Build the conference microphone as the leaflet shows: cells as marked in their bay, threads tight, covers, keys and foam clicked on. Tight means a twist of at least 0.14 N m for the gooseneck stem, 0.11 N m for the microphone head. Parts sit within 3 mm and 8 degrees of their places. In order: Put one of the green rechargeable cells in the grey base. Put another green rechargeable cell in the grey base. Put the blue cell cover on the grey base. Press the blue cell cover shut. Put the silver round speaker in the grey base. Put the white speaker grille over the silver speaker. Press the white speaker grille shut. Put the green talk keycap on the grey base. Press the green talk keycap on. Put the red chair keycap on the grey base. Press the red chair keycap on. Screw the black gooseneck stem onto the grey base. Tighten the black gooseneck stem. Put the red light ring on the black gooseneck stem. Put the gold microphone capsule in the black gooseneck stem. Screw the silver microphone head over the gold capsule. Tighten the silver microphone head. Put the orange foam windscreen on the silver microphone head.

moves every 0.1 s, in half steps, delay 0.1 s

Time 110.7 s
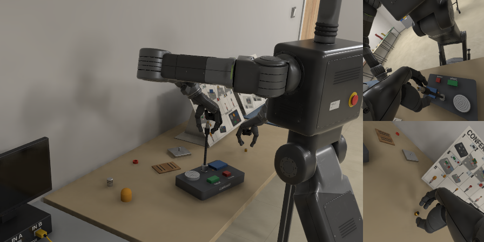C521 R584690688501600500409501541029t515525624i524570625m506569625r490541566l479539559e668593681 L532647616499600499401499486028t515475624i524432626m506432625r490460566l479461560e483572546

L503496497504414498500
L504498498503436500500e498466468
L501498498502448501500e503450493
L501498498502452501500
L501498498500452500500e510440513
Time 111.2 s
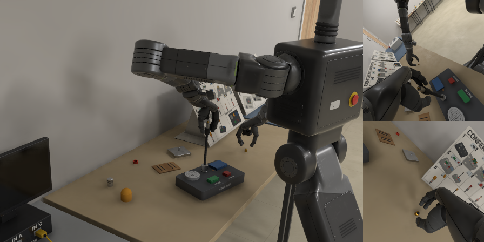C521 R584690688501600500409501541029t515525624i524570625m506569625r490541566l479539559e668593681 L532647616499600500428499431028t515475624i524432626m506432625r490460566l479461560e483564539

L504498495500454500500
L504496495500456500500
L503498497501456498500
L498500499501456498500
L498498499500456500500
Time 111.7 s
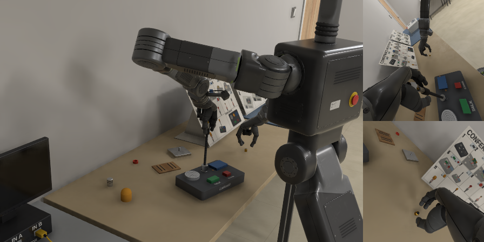C521 R584690688501600500409501541029t515525624i524570625m506569625r490541566l479539559e668593681 L532646616500600499460499408028t515475624i524432626m506432625r490460566l479461560e483560538

L501498498499442502500
L501498498500418500500e500562513
L503498500502398501500e502554548
L502498501502386501500
L502498501502380501500e522550613
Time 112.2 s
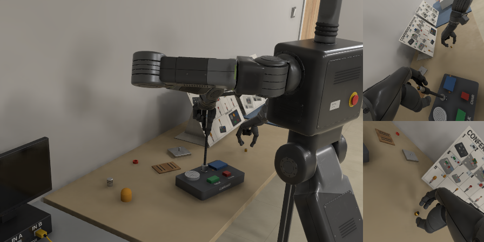C521 R584690688501600500409501541029t515525624i524570625m506569625r490541566l479539559e668593681 L532646616500600499528499404028t515475624i524432626m506432625r490460566l479461560e483576543

L503498500500378500500
L503498500499378502500e544532627
L504500498497378500500e551490628
L503498497497384503500t500496500i500505500m500504500e551450618
L501498496497404503500i500506500m500505500e547444589
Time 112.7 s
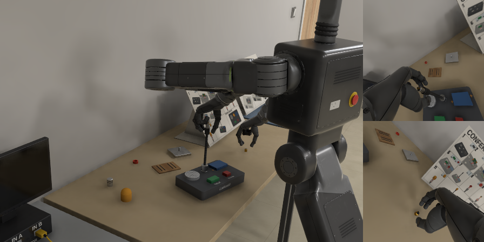C521 R584690688501600500409501541029t515525624i524570625m506569625r490541566l479539559e668593681 L532647616502600501597499477027t515474624i524432626m506432625r490460566l479461560e493579572

L501496496496430502500t500496500i500506500m500505500e533452557
L500496497497462500500t499496500i500506500m500505500
Li500506500m500505500
Lt500497500i500501500m500499500
Lt500496500i499500499m500499499
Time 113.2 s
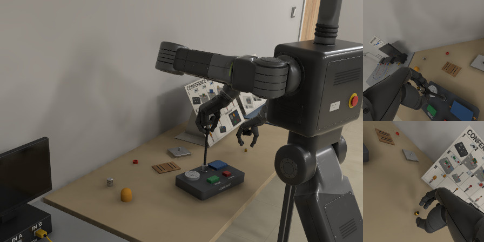C521 R584690688501600500409501541029t515525624i524570625m506569625r490541566l479539559e668594681 L532646616500600500598500519014t515469624i524440626m506438626r490460566l479461560e497573580

Lt501495498i499506498m500504498l500500499
Lt501488496i498511497m500509497r500500497l500500497
Lt502482493i497515495m499512496
L500498497501522498500t502481493r500500497l501500497e500470500
L501498496501550498500r500500497l501499498e498454490
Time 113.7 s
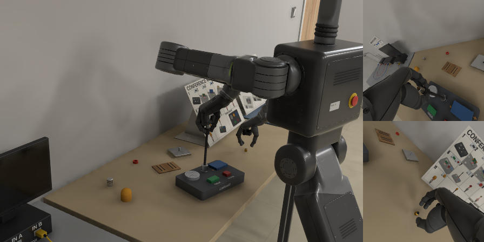C521 R584690688501600500409501541029t515525624i524570625m506569625r490541566l479539559e668594681 L532646616500600500598500518010t515466624i524442626m506440625r490460563l479461557e497572580

L501498496500580500500r500500497l501499498
L501498496500602500500t501483494i498511496m500508497r500500497l500500498
L500498497500614500500t501482494i498512496r500500497l500500498
L500500497500618500500t501481493m500509496l500500498e456462408
L500498497500620500500r500499498l500499498
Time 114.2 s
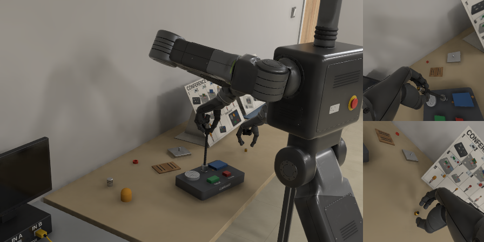C521 R584690688501600500409501541029t515525624i524570625m506569625r490541566l479539559e668594681 L532646616500600499582500443010t515466624i524442626m506441625r490460559l479460554e490562565

L500500497501618498500r500499498l500499498
L500500497501620498500
L500498497501616498500e493452423
L500498497501590498500t500481493r499499499l500499499
L500498497501556498500
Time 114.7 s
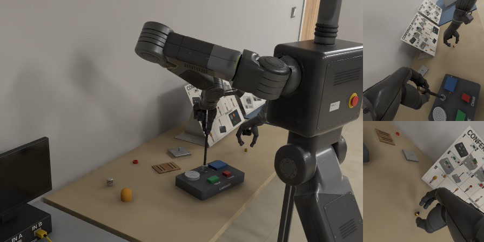C521 R584690688501600500409501541029t515525624i524570625m506569625r490541566l479539559e668594681 L532646616500600499495499400010t515466624i524442626m506441625r490459557l478459551e486551546

L500498497500534500500
L500498497500528500500t500486495i498509496m500506497r500498499e508480506
L500500497500528500500t500487496i498508497
L500500497500528500500m500506498e507486508
L500498497500528500500e505492507
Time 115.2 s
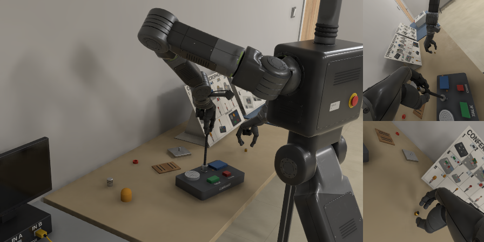C521 R584690688501600500409501541029t515525624i524570625m506569625r490541566l479539559e668594681 L532647616500600500467500406010t515467624i524442625m506441625r490457556l478458551e488546547

L500500497500528500500t500486495i498509497e502500504
L500500497500528500500t500484495i498510497m500507497e500502503
L498500499500526500500t499487496i498508497m500506497e497508500
L498498499500524500500t500485495i498509497m500507497
L500498497500524500500t500483494i498510496
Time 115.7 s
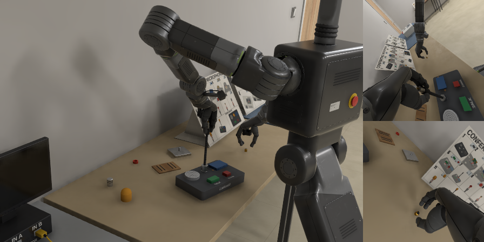C521 R584690688501600500409501541029t515525624i524570625m506569625r490541566l479539559e668594681 L532646616500600499444499417010t515467624i524442626m506441625r490457556l478458551e488547547

L501500498500524500500t500480493i498511496m500508496
L500500497500524500500
L500498497500524500500t499487496i498507498m500505498e486552479
L501498498500524500500t500485495i498508497m500506497
L500498500500524500500t499487496m500506498e492544491
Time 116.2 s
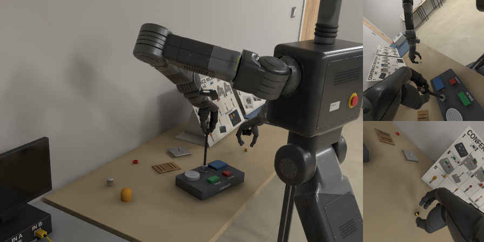C521 R584690688501600500409501541029t515525624i524570625m506569625r490541566l479539559e668594681 L532646616500600499428499430010t515467624i524442626m506441625r490457556l478458551e484560541

L501498498502524501500
L498500499502544501500e495552503
L498500499500578500500t500484495i498509497m500507497
L500500500498604499500t500486495i498508497m500506497e507548562
L500500500498616499500t500484494i498510496m500508496
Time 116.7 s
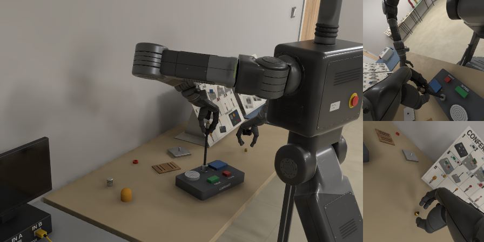C521 R584690688501600500409501541029t515525624i524570625m506569625r490541566l479539559e668594681 L532646616499600500406499467010t514467624i524442626m506441625r490457556l478458551e483572546

L502500501500618500500t500482493i498511496e525516600
L503498500500618500500t500481493m500509496
L503498500500620500500e540500604
L503498500499620502500
L503498500499620502500e547482589
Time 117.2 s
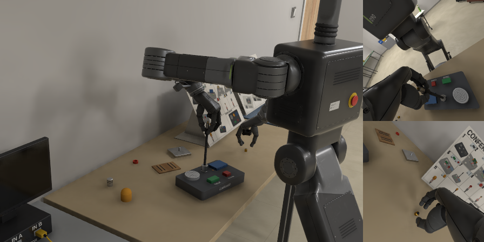C521 R584690688501600500409501541029t515525624i524570625m506569625r490541566l479539559e668594681 L532647616501600501416500555010t514467624i525443626m506441625r490457556l478458551e489574565

L503498500500620503500e549472580
L504498498500620503500
L504498498500618503500e537482553
L503498497499608502500
L503498497499592502500e521480525
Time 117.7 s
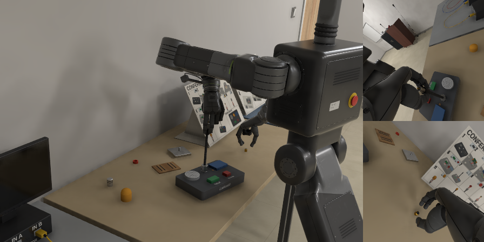C521 R584690688501600500409501541029t515525624i524570625m506569625r490541566l479539559e668594681 L532647616501600500504500600010t515467624i525443626m506441625r490457556l478458551e499570582

L503498497502566501500t500490497i498505498m500504498
L503498497502536501500t500501500i500501500m500501500
Li500499500m500499500
L501498498502504501500t499502500i500499500m500498500
Lt499502500i500499500m500498500
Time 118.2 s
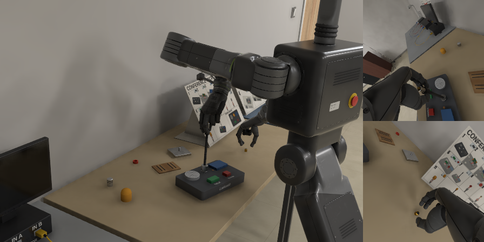C521 R584690688501600500409501541029t515525624i524570625m506569625r490541566l479539559e668594681 L532647616501600500550500586013t515468624i525440626m506440625r490457556l478458551e502567585

Lt499503500i500498500m500497500
L500500497500500500500t500506500i500491499m500493500r500502504l500502503
Lt500504500i500490498
Li499493499r500502507l501502506
L500498497500494500500i499499500l501500504
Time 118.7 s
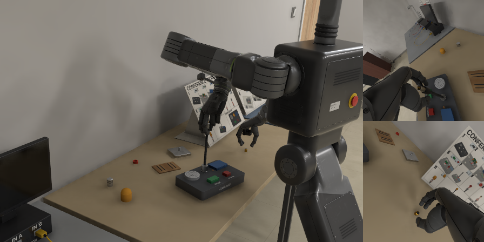C521 R584690688501600500409501541029t515525624i524570625m506569625r490541566l479539559e668594681 L532647616500600500551500586027t515474624i525431625m506432625r490459559l478460553e502567585

L498498496500470500500r500500504l501500502
L497498497499442502500r500500502l500500502e492510491
L497498497500412500500t500501500r500500502
L497498497500394500500l500500502e475514470
L498498496500382500500r500500501
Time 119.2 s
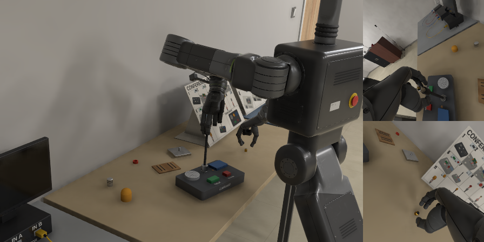C521 R584690688501600500409501541029t515525624i524570625m506569625r490541566l479539559e668594681 L532647616500600500508500600028t515475624i524431625m506432625r490459565l478460558e499570582

L498498496500382500500e461514443
L500498497503384500500l501501501
L500498497503384500500e457504422
L501498496501384498500
L499498494501382498500e461494405
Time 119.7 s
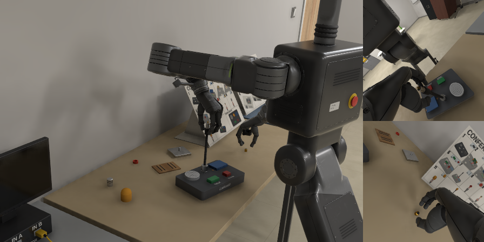C521 R584690688501600500409501541029t515525624i524570625m506569625r490541566l479539559e668593681 L532646616499600500419500558029t515475624i524431625m506432625r490460566l479461560e489572564

L499500494501384498500
L500498497502382501500e472484401
L500498497502384501500e481472408
L501496498503392500500
L503496497504422498500e498462458
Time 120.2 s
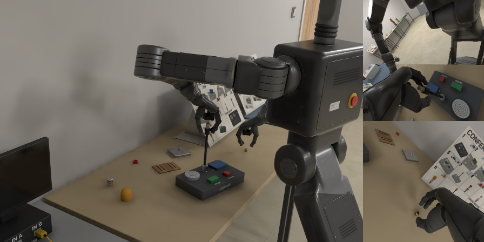C521 R584690688501600500409501541029t515525624i524570625m506569625r490541566l479539559e668594681 L531647616499600499405499470029t515475624i524431625m506432625r490460566l479461560e483569546

L503498497503450500500
L501498498500466500500
L503498500500470500500
L504498498500470500500e508454509
L503498497502470501500e513440518
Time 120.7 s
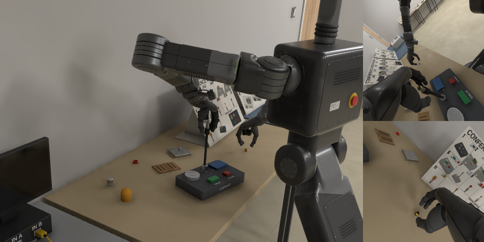C521 R584690688501600500409501541029t515525624i524570625m506569625r490541566l479539559e668594681 L532647616500600499429500429029t515475624i524431625m506432625r490460566l479461560e483561540

L498498499502470501500e522428533
L501498496500470500500
L504498495498470499500e510474513
L505498497498468499500
L498498499500468500500
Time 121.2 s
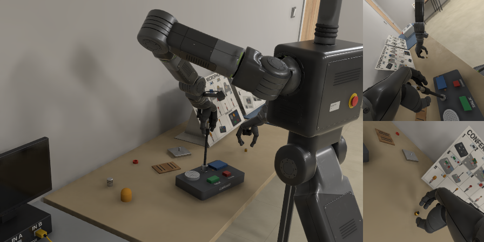C521 R584690688501600500409501541029t515525624i524570625m506569625r490541566l479539559e668594681 L532647616500600499449500414029t515475624i524431625m506432625r490460566l479461560e487548546

L495498496502466501500
L497496497502466501500
L501498498502468501500
L503498500500466500500
L503500500500440500500e497548507
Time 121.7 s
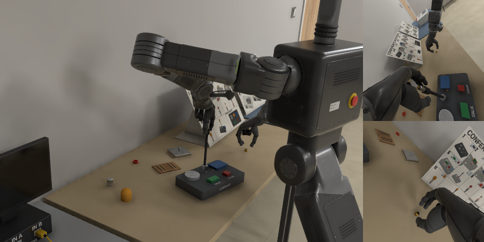C521 R584690688501600500409501541029t515525624i524570625m506569625r490541566l479539559e668594681 L532647616500600500479500402029t515475624i524431625m506432625r490460566l479461560e483564537

L501498498500410500500
L501498498502390501500e505556568
L503496500502384501500
L503498500502384501500e531540622
L503500500500380500500e540534627
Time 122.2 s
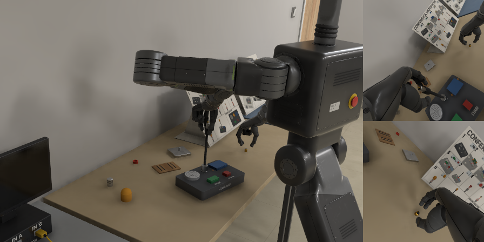C521 R584690688501600500409501541029t515525624i524570625m506569625r490541566l479539559e668594681 L532646616500600500548500412029t515475624i524431625m506432625r490460566l479461560e483575547

L503500500499380502500e546514624
L504500498497384500500i500501500m500501500e554486615
L503496497496398502500t500496500i500504500m500505500e550458594
L500496497497418503500e541448571
L498500496499448502500i500504500m500505500e527460542
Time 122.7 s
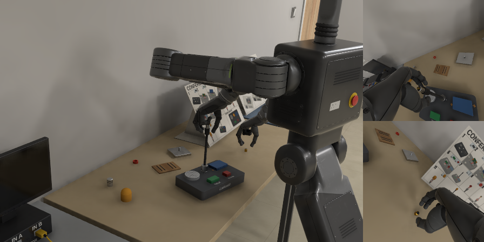C521 R584690688501600500409501541029t515525624i524570625m506569625r490541566l479539559e668593681 L532646616500600500600500500024t515473624i524434625m506435625r490460566l479461560e496573578

L501500496t500497500i500504500m500505500
R500492497502500501500 Lt500497500i500504500m500505500
Lt500497500i500504500m500505500
Lt500497500i500504500m500500499
Lt500501500i500505500
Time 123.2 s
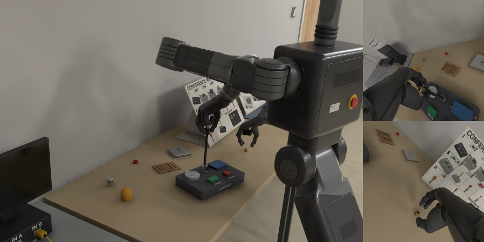C521 R584690688500600500409500541029t515525624i524570625m506569625r490541566l479539559e669594681 L532646616500600500599500516014t515469624i524439625m506440626r490460566l479461560e498571580

Lt500499500i499501500m500502499
Lt501491497i498503498m500507498r500500499l500499498
Lt501489497i498504498r500500497l500500497
L500498497500522500500i499505498m500507498l501500497
L500498497500550500500t501489497i499506498m500508497r500500497l501500497
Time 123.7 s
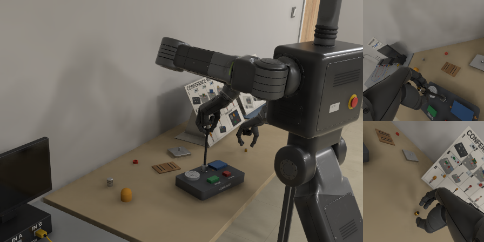C521 R584690688500600500409500541029t515525624i524570625m506569625r490541566l479539559e669594681 L532647616500600500599500515012t515467624i523441625m506441625r490460564l479461557e497570580

L498498496500580500500t501487496i499507498r500500497e476466463
L500498497500602500500l500500498
L500498497500614500500t500485496m500508497r500500497l500500498e463456424
L500500497501616498500t500483494i499508497m499509496l500500498
L501498496501616498500t500481493r500499497l500499498e454486378
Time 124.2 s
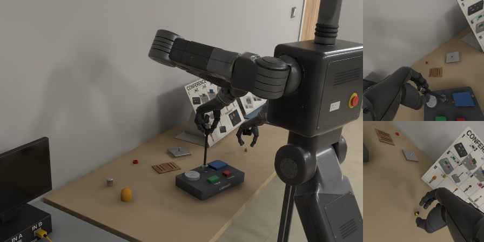C521 R584690688500600500409500541029t515525624i524570625m506569625r490541566l479539559e669595681 L532647616500600500580500440011t516468624i523442625m506442625r490460559l479461554e490561565

L499498494500616500500m500510496
L498500496500616500500i498508497m500510495l500499499
L500500497501614498500i498509497r499499499l500499499e498446432
L500498497501590498500
L500498497501556498500
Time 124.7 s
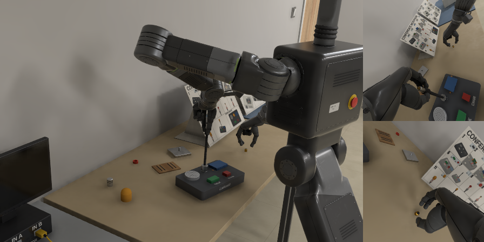C521 R584690688500600500409500541029t515525624i524570625m506569625r490541566l479539559e669594681 L532647616500600500493500400010t516467624i524441625m506442625r490459557l478459552e486552544

L498498499498532499500t499482494r500499499l500499499
L500498497498524499500e508478509
L500498497500524500500
L500500497500524500500e505488507
L500500497500524500500e505492507
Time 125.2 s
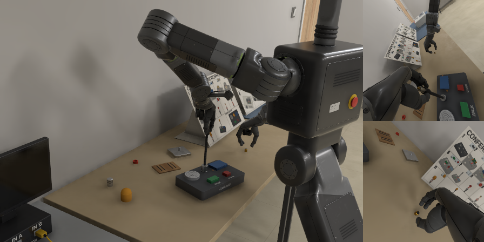C521 R584690688500600500409500541029t515525624i524570625m506569625r490541566l479539559e669594681 L532647616500600500465500407010t516467624i524441625m506442625r490458556l478458551e488546546

L500500497500524500500e500498500
L500500497500526500500e500498503
L498500496500526500500t498482493r500499500e499502502
L500498497500526500500
L500500497500526500500
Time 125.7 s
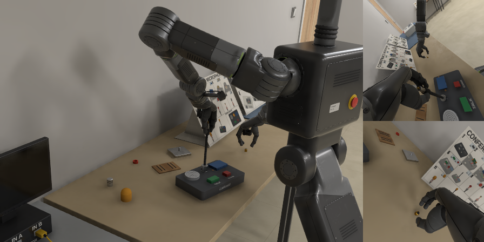C521 R584690688500600500409500541029t515525624i524570625m506569625r490541566l479539559e669594681 L532647616500600500445500416010t516467624i524441625m506442625r490457556l478458551e488547546

L500498497500526500500
L500498497500526500500
L500498497500528500500
L500498497500528500500e488552483
L500498497500526500500
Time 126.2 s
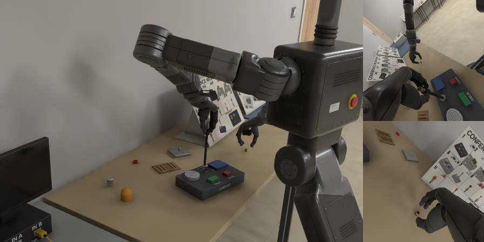C521 R584690688500600500409500541029t515525624i524570625m506569625r490541566l479539559e669594681 L532647616500600500430500429010t515467624i524441625m506442625r490457556l478458551e484558541

L500498497500526500500e494542495
L498498499500540500500e495550503
L498500499500572500500
L500500497500600500500
L500498497500614500500e515526584
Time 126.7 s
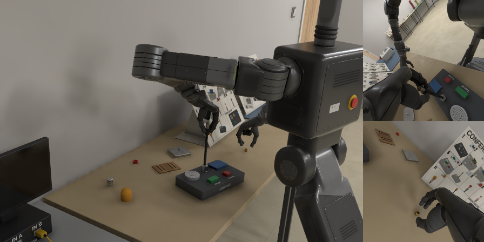C521 R584690688500600500409500541029t515525624i524570625m506569625r490541566l479539559e669595681 L532647616500600500406500467010t515466624i524441625m506441625r490457556l478458551e483573545

L500498500500616500500
L500498500500618500500e533504606
R500498497 L501498498500618500500
L501498498500618503500e541494592
L501498498500618503500e547480589
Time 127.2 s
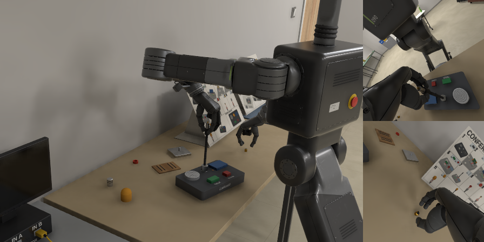C521 R584690688500600500409500541029t515525624i524570625m506569625r490541566l479539559e669594681 L532647616501600500422501562010t515467624i524441625m506441625r490457556l478458551e491575569

L501498498500620503500
L501498498500618503500e543478565
L500498497500618503500
L500498497502612501500e530474537
L500498497500596500500t499483494i499507497m500512494
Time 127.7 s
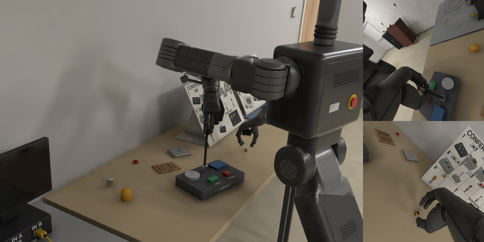C521 R584690688500600500409500541029t515525624i524570625m506569625r490541566l479539559e669594681 L532647616500600500512500599010t515467624i524441625m506441625r490457556l478458551e500570583

L500498497499570502500t499489497i499504499m500507497
L500498497500540503500t500498500i500501500m500501500
L500498497502518501500t500501500i500499500m500499500
Li500499500m500498500
Lt499501500i500498500m500498500
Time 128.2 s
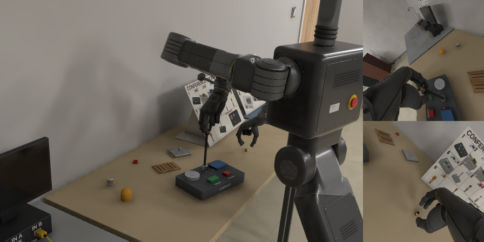C521 R584690688500600500409500541029t515525624i524570625m506569625r490541566l479539559e669594681 L532647616500600499553501585013t515468624i524440625m506440625r490457556l478458551e502568585

Lt500502500i500497500m500497500
Lt500506500i500493500m500492500r500502502l500501502
Lt500506500m500493500r500502504l500501503
Lt500503500m500496500r500502507l501502506
L500498497500498500500i500498500l501501504
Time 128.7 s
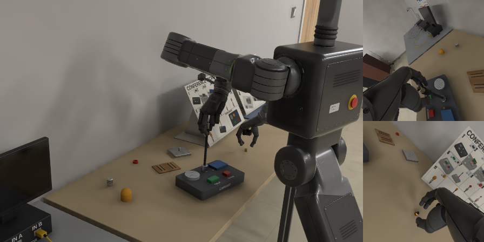C521 R584690688500600500409500541029t515525624i524570625m506569625r490541566l479539559e669594681 L532647616500600500553500585027t515475624i524433625m506432625r490459560l478460554e502568585

L501498498500476500500r500501504l500500503
L503498497501448498500r500500502l500500502
L500500497503420500500r500500502e483514483
L500500497500400500500r500500502
L498498499500390500500l500500501e473514466
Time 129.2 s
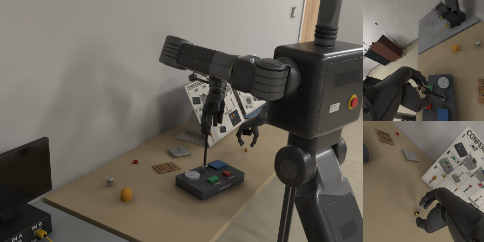C521 R584690688500600500409500541029t515525624i524570625m506569625r490541566l479539559e669594681 L532647616500600500506500600028t515475624i524432625m506432625r490460565l478460558e499571582

L500498497501386498500
L498498496501388498500e461510440
L499500494500386500500l501501501
L498498496500386500500e458504418
L500498497503388500500
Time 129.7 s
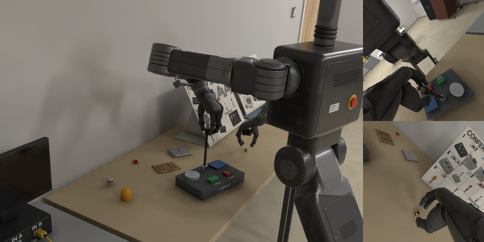C521 R584690688500600500409500541029t515525624i524570625m506569625r490541566l479539559e669594681 L532647616499600499419500559028t515475624i524432625m506432625r490460566l479461560e490573567

L500498497503388500500e464496404
L501500496501386498500e469488404
L501498496501386498500
L501496496503388500500e485470413
L501496496503404500500
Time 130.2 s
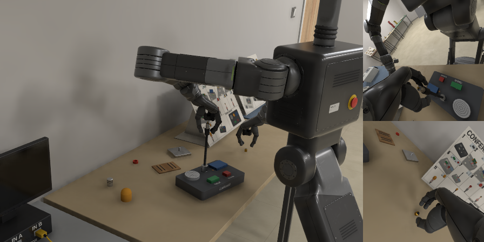C521 R584690688500600500409500541029t515525624i524570625m506569625r490541566l479539559e669594681 L532647616500600499403499475028t515475624i524432625m506432625r490460566l479461560e484571549

L503496497502422501500
L501500498502434501500e506446487
L501498498502440501500
L503498497501446498500e509456502
L505496497500452497500e498498486
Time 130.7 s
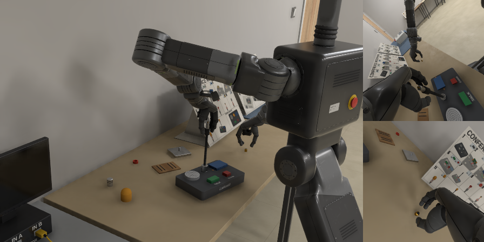C521 R584690688500600500409500541029t515525624i524570625m506569625r490541566l479539559e669594681 L532647616499600500441499419028t515475624i524432625m506432625r490460566l479461560e484557540

L505498497498454499500e488540470
L501498498500454500500e488564467
L500500497502446501500e488584464
L500500497502426501500e494604472
L498498499502408501500t500497500i500503500m500503500
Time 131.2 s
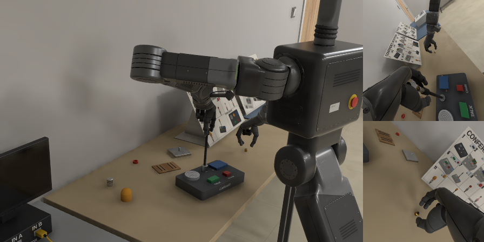C521 R584690688500600500409500541029t515525624i524570625m506569625r490541566l479539559e668594681 L532647616500600499484499401028t515475624i524432625m506432625r490460566l479461560e482574533

L499496502502410501500t500496500i500505500m500505500
L502496501502428501500t500496500i500505500m500505500
L502498501502458501500t500496500i500505500m500505500
Lt500497500i500505500m500505500
L500498497t500497500i500505500m500505500
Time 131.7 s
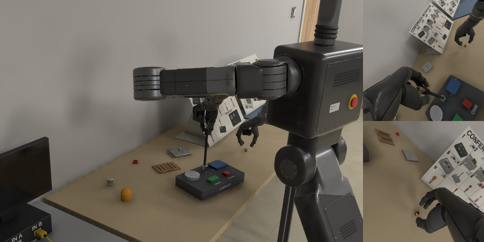C521 R584690688500600500409500541029t515525624i524570625m506569625r490541566l479539559e668594681 L532647616500600500534500406016t515469624i524438625m506438625r490460566l479461560e483584539

Lt500501500i500506500m500505500
Lt501500500i499502500m500501499
Lt501488497i498506498m500506497r500500498l500500499
Lt502477492i497511495m500511494r500500497l500500497
L501500496498518499500t502475491i498512495m499513494r500500497l501500497
L500500497498544499500t502481493i498510496m499511495r500500497
